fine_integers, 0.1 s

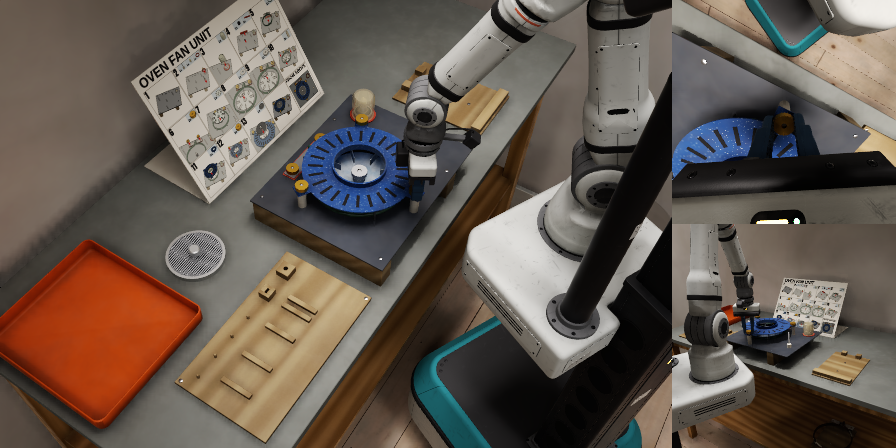R 284 226 130, 0 0 -100, -85 53 0, 23. Base. Camera -401 826 1170, 52 -32 -79, -52 -85 0
28447,22613,12954,15184,-27497,80,2309,0,0,0

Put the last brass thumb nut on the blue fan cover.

28499,22702,12838,15483,-27329,82,3309,-6,4,6
